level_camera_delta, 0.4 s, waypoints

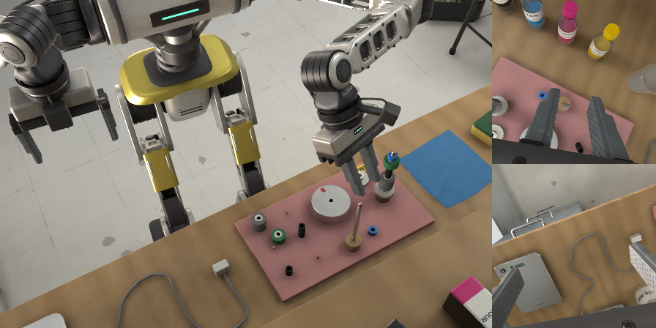R -306 632 552, 0 100 0, 94 0 35, 110. L 157 739 535, 33 87 -35, -73 0 -68, 30. Base. Camera 970, -5 79 62, 100 6 0

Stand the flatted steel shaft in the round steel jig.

R500500500 L498610502500500500500 B500500500
